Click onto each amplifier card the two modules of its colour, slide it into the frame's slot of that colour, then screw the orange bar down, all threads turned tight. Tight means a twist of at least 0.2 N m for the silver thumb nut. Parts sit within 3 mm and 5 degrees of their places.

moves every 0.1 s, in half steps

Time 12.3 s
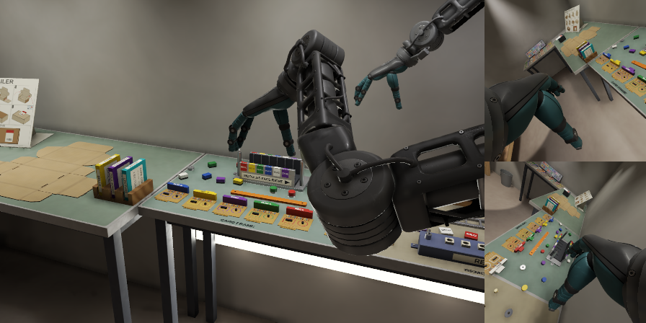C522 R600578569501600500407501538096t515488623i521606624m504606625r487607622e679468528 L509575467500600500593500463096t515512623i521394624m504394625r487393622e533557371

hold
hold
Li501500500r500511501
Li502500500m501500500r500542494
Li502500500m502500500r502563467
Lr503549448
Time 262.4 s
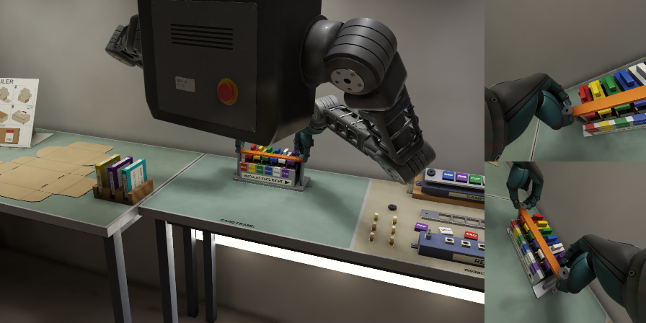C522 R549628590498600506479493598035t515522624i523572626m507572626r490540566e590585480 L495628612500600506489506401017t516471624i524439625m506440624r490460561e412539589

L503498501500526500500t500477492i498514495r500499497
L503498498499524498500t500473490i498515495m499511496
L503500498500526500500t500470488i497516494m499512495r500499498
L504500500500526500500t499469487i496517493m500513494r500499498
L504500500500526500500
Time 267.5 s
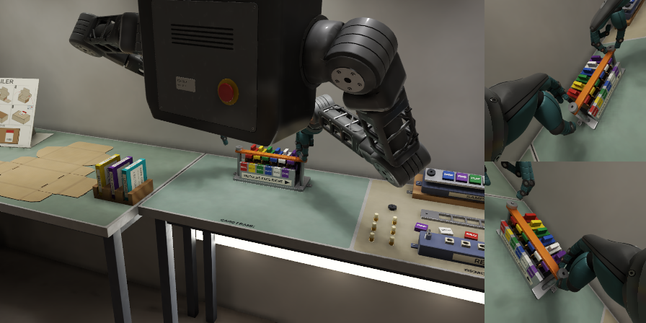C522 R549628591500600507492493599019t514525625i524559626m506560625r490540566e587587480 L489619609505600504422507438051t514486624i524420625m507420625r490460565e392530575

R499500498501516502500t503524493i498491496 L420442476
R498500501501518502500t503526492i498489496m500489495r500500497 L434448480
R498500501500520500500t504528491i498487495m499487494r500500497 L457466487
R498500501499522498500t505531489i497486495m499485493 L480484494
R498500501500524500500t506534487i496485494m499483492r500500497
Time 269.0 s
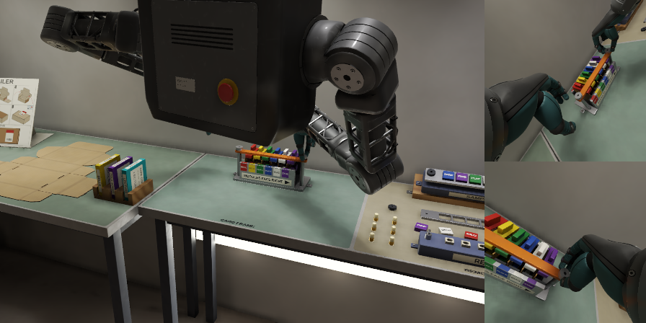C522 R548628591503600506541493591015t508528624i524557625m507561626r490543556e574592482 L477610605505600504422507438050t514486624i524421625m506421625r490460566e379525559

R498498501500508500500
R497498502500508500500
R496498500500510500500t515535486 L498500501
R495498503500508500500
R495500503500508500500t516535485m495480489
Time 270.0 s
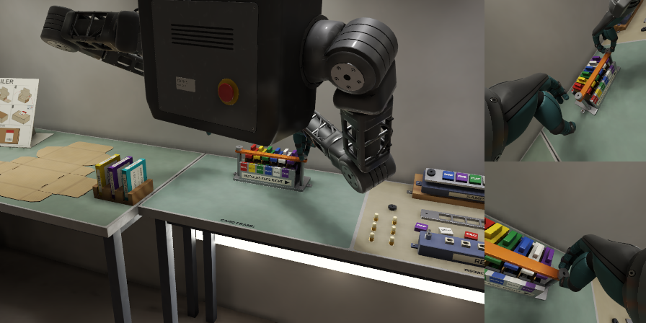C522 R549628591504600505554493584016t509527624i524557625m510560626r490544556e570592484 L477610605505600504422507438050t514486624i524421625m506421625r490460566e379525559

R494498501501510502500e498496508
R495498503501510502500
R495498503501510502500t517536484i497484493m502483491e499496510
R498500501500500500500i496483493m503486493e500500500
hold
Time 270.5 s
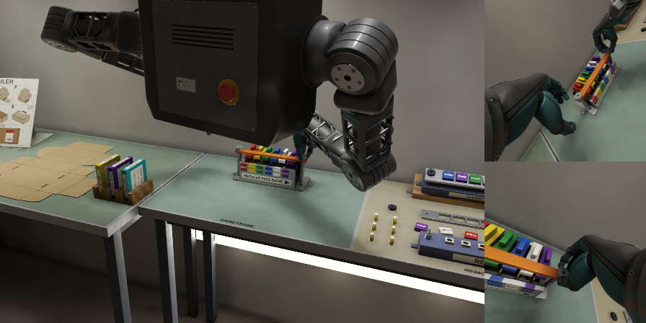C522 R549628590504600505557493582016t514528624i525559625m505558625r490544556e570592485 L477610605506600504422507438050t514486624i524421625m506421625r490460566e379525559

R495500503t515536485i495482492m500484491
hold
hold
R494500506501510502500e498492513
R493500507501520502500e500486523
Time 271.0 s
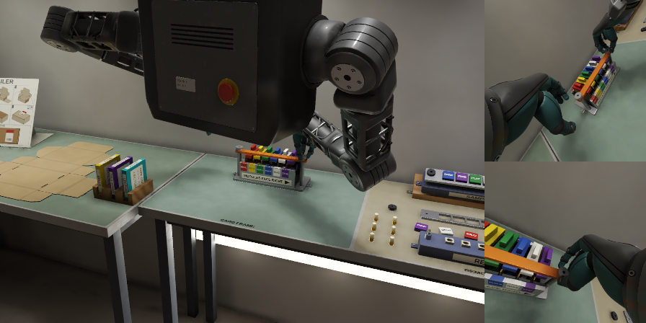C522 R549628590504600505560494580014t518529624i525558625m502557624r490544556e570592485 L477610605506600504422507438050t514486624i524421625m506421625r490460566e379525559

R493498507501528502500t514535485i495480491m503486492e500480531
R495500503500528500500t498527488i495483492m503483491e499482529
Rt490512494i495488495m502487494
R486500497500506500500t489513494m499486494
Ri499487495
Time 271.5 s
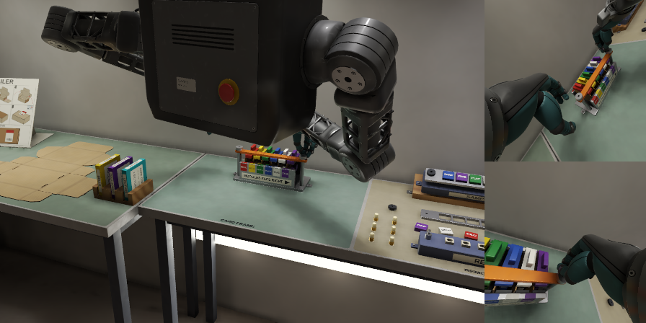C522 R550628592506600505571492570000t528551617i521554624m503553624r490544556e571588490 L477610605506600504422507438050t514486624i524421625m506421625r490460566e379525559

Rt492513494i499485494m501486493
hold
R489502497t492509496i498487495m502488494r500499501
R492500502501500502500t492492503i499502499m502502498r500498504e508490509
R493498504t489472506i500517501m501519501r500499506e515486512
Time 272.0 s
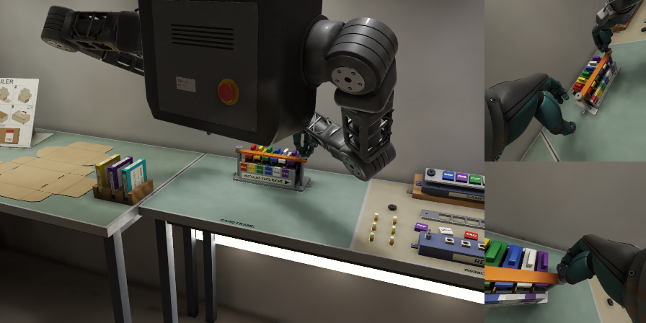C522 R550627592505600506572492569000t527548618i523557625m505556624r490542559e571588490 L477610605506600504422507438050t514486624i524421625m506421625r490460566e379525559

R495496503t487465506i500519500m501521500r501498507e513486511
R499496498t489465505i501519500m501522501r500498506e511492507
R498494489t490466503m501511500r500499504
R500492481t492471501
R508482474t497488500
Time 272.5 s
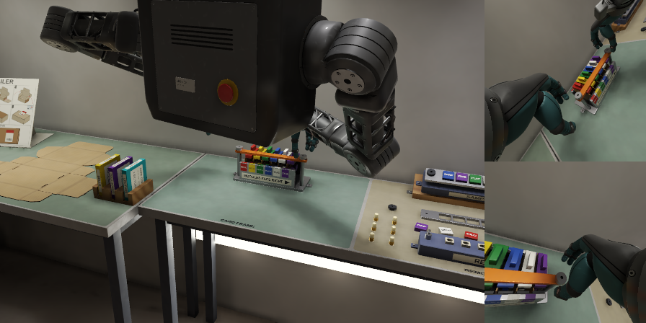C522 R550624591505600506572492569059t512505624i524579625m507580625r490540566e574586492 L476610605505600504422507438050t514486624i524421625m506421625r490460566e379525559

R518470464t501504500
R524460448t503509500
R527456437t502507500
R527454437
R526458442e539500467
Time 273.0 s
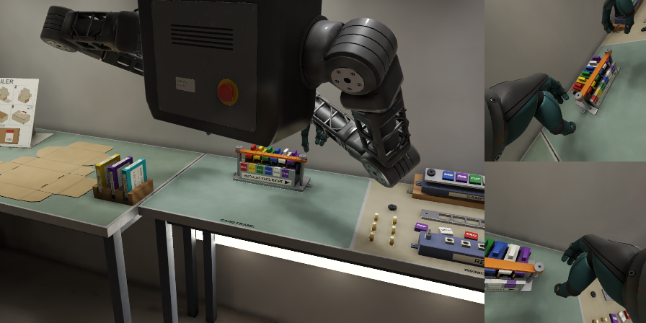C522 R556614578505600506571492570051t515513624i524579625m507580625r490540566e582588482 L477610605506600504422507438050t514486624i524421625m506421625r490460566e379525559

R521464454
R515476470
R505490485
hold
hold
hold
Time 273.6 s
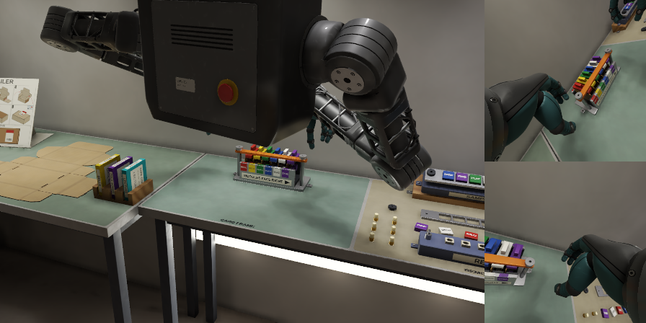C522 R558610572505600506571492570051t515513624i524579625m507580625r490540566e587588478 L477610605505600504422507438050t514486624i524421625m506421625r490460566e379525559

hold
hold
hold
R503500501
hold
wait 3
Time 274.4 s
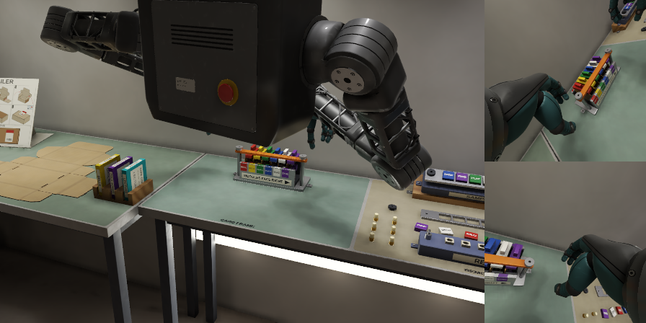C522 R558610572505600506571492570051t515513624i524579625m507580625r490540566e587588478 L477610605505600504422507438050t514486624i524421625m506421625r490460566e379525559

hold
hold
hold
hold
hold
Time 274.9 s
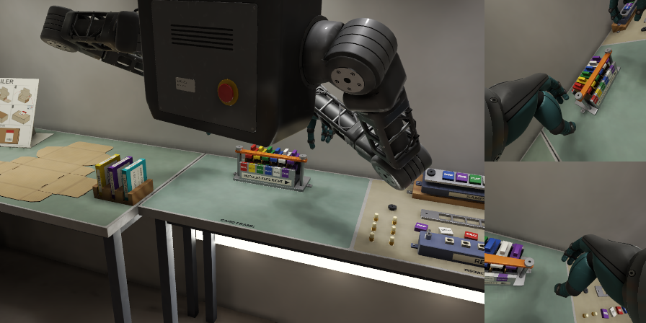C522 R558610572505600506571492570051t515513624i524579625m507580625r490540566e587588478 L477610605505600504422507438050t514486624i524421625m506421625r490460566e379525559

done
